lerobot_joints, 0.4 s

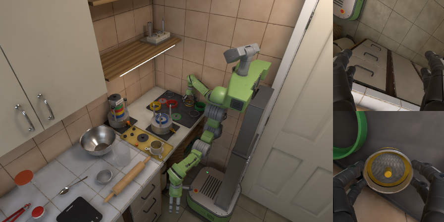R joints 13 -6 65 49 128 138 69, 515 -299 32, -1 0 -100, 71 71 0, 81, tips 19 -49 147, 18 48 147, -18 49 147, -18 -50 147. L joints 90 -6 71 52 110 160 -44, 77 637 100, 0 0 -100, -45 89 0, 126, tips 18 74 147, 18 -74 147, -18 -74 147, -18 74 147. Torso joints 755. Base. Camera -210 1144 1221, 44 -64 -63, -82 -57 0
{"right_j1.pos": 13.3, "right_j2.pos": -5.9, "right_j3.pos": 64.6, "right_j4.pos": 48.7, "right_j5.pos": 127.7, "right_j6.pos": 137.7, "right_j7.pos": 69.4, "right_grip.pos": 64, "right_thumb_x.pos": 19.2, "right_thumb_y.pos": -49.3, "right_thumb_z.pos": 146.7, "right_index_x.pos": 18.4, "right_index_y.pos": 47.8, "right_index_z.pos": 146.9, "right_middle_x.pos": -18.4, "right_middle_y.pos": 48.6, "right_middle_z.pos": 146.8, "right_ring_x.pos": -18.4, "right_ring_y.pos": -50.0, "right_ring_z.pos": 146.7, "left_j1.pos": 90.5, "left_j2.pos": -5.8, "left_j3.pos": 71.1, "left_j4.pos": 51.5, "left_j5.pos": 109.6, "left_j6.pos": 159.7, "left_j7.pos": -43.8, "left_grip.pos": 100, "left_thumb_x.pos": 18.4, "left_thumb_y.pos": 74.0, "left_thumb_z.pos": 146.6, "left_index_x.pos": 18.4, "left_index_y.pos": -74.1, "left_index_z.pos": 146.5, "left_middle_x.pos": -18.4, "left_middle_y.pos": -74.1, "left_middle_z.pos": 146.5, "left_ring_x.pos": -18.4, "left_ring_y.pos": 74.1, "left_ring_z.pos": 146.5, "t1.pos": 754.7, "forward.pos": 0.0, "left.pos": 0.0, "turn_left.pos": 0.0}

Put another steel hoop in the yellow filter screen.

{"right_j1.pos": 13.3, "right_j2.pos": -5.7, "right_j3.pos": 63.0, "right_j4.pos": 49.4, "right_j5.pos": 128.8, "right_j6.pos": 136.2, "right_j7.pos": 70.5, "right_grip.pos": 73, "right_thumb_x.pos": 19.2, "right_thumb_y.pos": -55.4, "right_thumb_z.pos": 146.7, "right_index_x.pos": 18.4, "right_index_y.pos": 53.7, "right_index_z.pos": 147.1, "right_middle_x.pos": -18.4, "right_middle_y.pos": 54.7, "right_middle_z.pos": 147.0, "right_ring_x.pos": -18.4, "right_ring_y.pos": -56.3, "right_ring_z.pos": 146.9, "left_j1.pos": 90.4, "left_j2.pos": -5.8, "left_j3.pos": 71.1, "left_j4.pos": 51.5, "left_j5.pos": 109.6, "left_j6.pos": 159.7, "left_j7.pos": -43.7, "left_grip.pos": 100, "left_thumb_x.pos": 18.4, "left_thumb_y.pos": 74.0, "left_thumb_z.pos": 146.6, "left_index_x.pos": 18.4, "left_index_y.pos": -74.1, "left_index_z.pos": 146.5, "left_middle_x.pos": -18.4, "left_middle_y.pos": -74.1, "left_middle_z.pos": 146.5, "left_ring_x.pos": -18.4, "left_ring_y.pos": 74.1, "left_ring_z.pos": 146.5, "t1.pos": 754.8, "forward.pos": -0.1, "left.pos": 0.1, "turn_left.pos": 0.0}
